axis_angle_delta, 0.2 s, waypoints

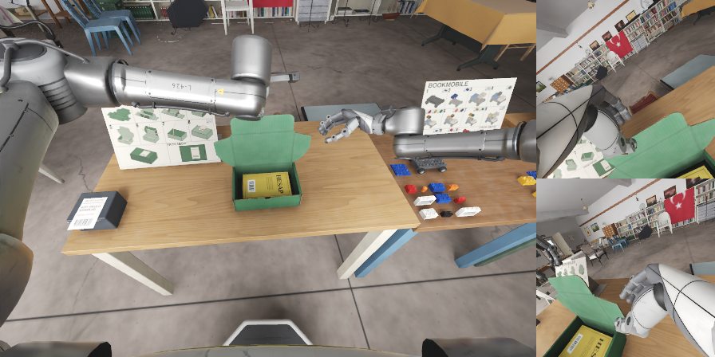R 708 -200 217, -15 82 -56, 98 20 3, 36, tips 14 23 134, 25 75 136, 7 76 135, -11 76 131. L 705 15 323, 18 -3 -98, -98 -11 -18, 35, tips 14 -24 134, 25 -76 136, 6 -76 135, -11 -76 131. Base. Head 0 50. Camera 134 -3 678, 64 0 -77, -1 -100 0

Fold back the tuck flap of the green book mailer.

right position: 2.1 0.2 0.4; rotation: 0.76 0.46 -0.46 8.7; gripper: 3.0; thumb: 0.0 0.1 0.0; index: 0.0 -0.1 0.0; middle: 0.0 -0.2 0.0; ring: 0.0 0.0 0.0
left position: 0.3 0.0 -2.5; rotation: -0.06 -1.00 0.00 0.9; gripper: 2.7; thumb: 0.0 -0.1 0.0; index: 0.0 0.1 0.0; middle: 0.0 0.1 0.0; ring: 0.0 0.1 0.0
base: 0.0 0.0 0.0
head: -0.1 0.0
